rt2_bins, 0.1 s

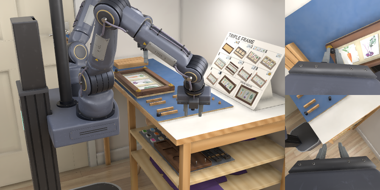R 346 -442 123, 24 41 -88, 87 -50 0, 39. L 505 366 93, 0 0 -100, -50 -86 0, 15. Camera -257 -1450 653, 35 86 -37, 92 -38 -3

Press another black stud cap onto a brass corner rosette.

0 128 128 128 128 128 128 164 128 130 123 128 128 128 255
